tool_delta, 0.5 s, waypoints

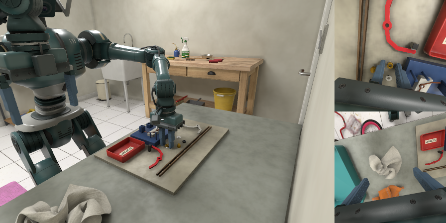R -262 147 409, 0 100 0, 56 0 83, 110. L -13 387 654, 0 100 0, -82 0 57, 26. Base. Camera 413, -1 37 93, 100 3 0

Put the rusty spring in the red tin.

R500500500 L473552423499499500497 B500500500
